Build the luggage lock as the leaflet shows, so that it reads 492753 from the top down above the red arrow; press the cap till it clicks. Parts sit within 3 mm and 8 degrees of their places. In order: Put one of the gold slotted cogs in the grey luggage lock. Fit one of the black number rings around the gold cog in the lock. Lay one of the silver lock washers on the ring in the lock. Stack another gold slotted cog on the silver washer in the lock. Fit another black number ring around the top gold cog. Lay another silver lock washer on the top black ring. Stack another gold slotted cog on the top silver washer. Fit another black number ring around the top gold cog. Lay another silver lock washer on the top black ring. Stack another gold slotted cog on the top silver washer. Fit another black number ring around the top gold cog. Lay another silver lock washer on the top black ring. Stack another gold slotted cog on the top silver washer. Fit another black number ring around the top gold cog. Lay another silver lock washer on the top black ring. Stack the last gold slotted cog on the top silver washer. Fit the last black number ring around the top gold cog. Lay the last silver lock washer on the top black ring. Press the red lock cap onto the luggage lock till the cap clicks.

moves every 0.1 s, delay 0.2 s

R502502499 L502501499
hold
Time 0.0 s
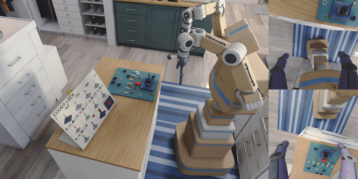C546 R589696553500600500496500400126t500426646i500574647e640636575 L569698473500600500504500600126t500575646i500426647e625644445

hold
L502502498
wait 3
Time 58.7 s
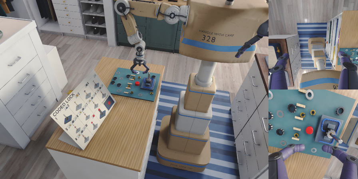C546 R507738522500600500600500492040t500472630i500528631e486618535 L623617404500600499403500523126t500575646i500426647e664563456

R475538497500513501500
R487535499500510501500
R496530500500508501500
R501521501
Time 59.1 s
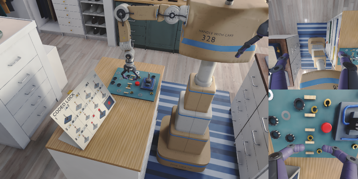C546 R491752520501600500596499471040t500472630i500528631e485628532 L623617404500600499403500523126t500575646i500426647e664563455

R501513501500502501500
R501506501
hold
R501501501
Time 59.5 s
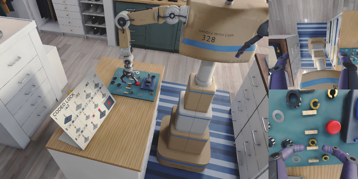C546 R489762520500600500593500464040t500472630i500528631e485637529 L623617404500600499403500523126t500575646i500426647e664563456

hold
R501502501500499500500t500505500i500495500
R501509500500497500500
R501516500500495500500i500495500
R501516501t500502500i500495500
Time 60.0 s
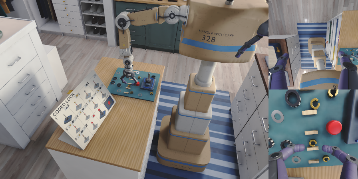C546 R489762520500600500593500464038t500473630i500527631e485638529 L623617404500600499403500523126t500575646i500426647e664563456

R501513501t500502500i500495500
R501508501t500502500i500495500
Rt500503500i500495500
Rt500504500i500495500
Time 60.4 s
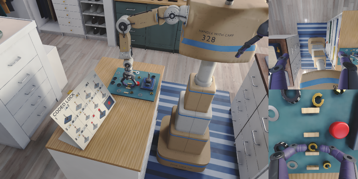C546 R489769520500600500595500468027t500477630i500521631e487644528 L623617404500600499403500523126t500575646i500426647e664563456

R501502501i500495500
Rt500504500i500495500
Rt500500499i500498499
hold
Rt500499499
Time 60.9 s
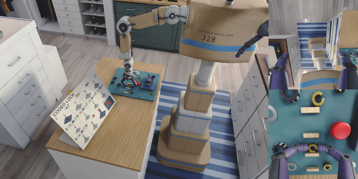C546 R490769520500600500595500468019t500481631i500516631e487644527 L623617404500600499403500523126t500575646i500426647e664563456

R500500501
R500497501
R501492501t500501500i500498500
R501484501500499500500
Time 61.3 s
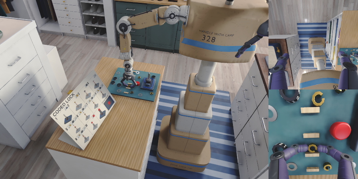C546 R489769520500600500595500468020t500480630i500516630e487644527 L623617404500600499403500523126t500575646i500426647e664563456

R503475500500497500500
R508468501499493500500t500502500
R514463502500489500500i500498499
R525461504500484500500
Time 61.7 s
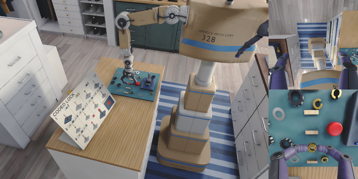C546 R490760520500600500596500471019t500480630i500515631e485638529 L623617404500600499403500523126t500575646i500426647e664563456

R535462506500481500500
R545466507500479499500
R551471507500477499500
R552479508500477499500
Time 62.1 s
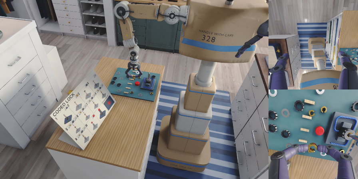C546 R501744521499600500600501495019t500480630i500516631e485623533 L623617404500600499403500523126t500575646i500426647e664563456

R547487507499480500500
R538496506499484500500
R527501505500489500500
R516503504500493499500
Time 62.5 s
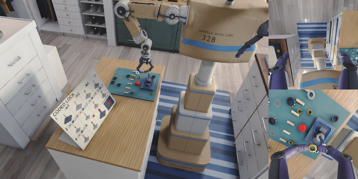C546 R522735524499600500596501527019t500480630i500516631e485621534 L623617404500600499403500523126t500575646i500426647e664563455

R508503503
hold
hold
hold
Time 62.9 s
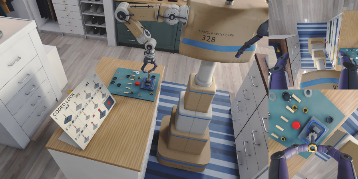C546 R528736525500600500594500535019t500480630i500516631e485627534 L623617404500600499403500523126t500575646i500426647e664563455

R501503501500499501500t500503498i500496498
R501505501500497501500i500495498
R501507501500498500500
R502509500t500503499i500495498
R501510500
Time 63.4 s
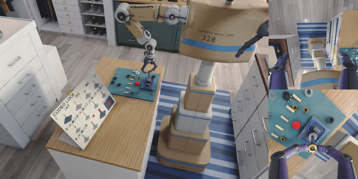C546 R527737525500600500593500537018t500481630i500515630e485628534 L623617404500600499403500523126t500575646i500426647e664563455

R501510501
R501512501
R501514501
R501518501
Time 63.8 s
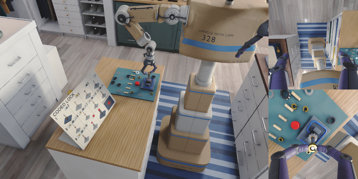C546 R528741525500600500593500537017t500481630i500515630e485631533 L623617404500600499403500523126t500575646i500426647e664563455

R502522501
R502521501
R501516501
R501510501
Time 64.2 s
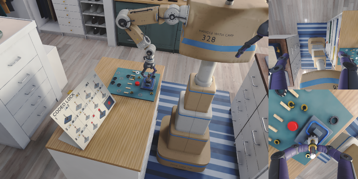C546 R528748525500600500593500537017t500481630i500515630e486638532 L623617404500600499403500523126t500575646i500426647e664563455

R501506501
R501505501
R501504501
hold
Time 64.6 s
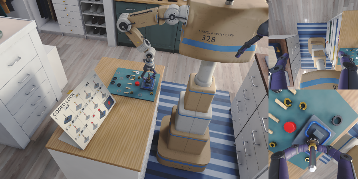C546 R527753525500600500593500537017t500481630i500515630e487642531 L623617404500600499403500523126t500575646i500426647e664563455

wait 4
Rt500501499i500497499
R501500501t500500499i500499500
R501499501t500498500i500502500
R501498501t500496501i500504500
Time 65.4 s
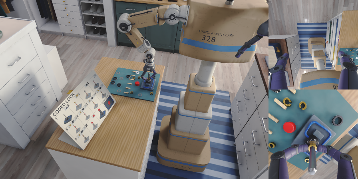C546 R527754525500600500593500537018t500481630i500515630e487643531 L623617404500600499403500523126t500575646i500426647e664563455

R502497501t500490500i500512499
R502494501t500488501i500516499
R501485501i500513500
R501475501500501500500i500507500
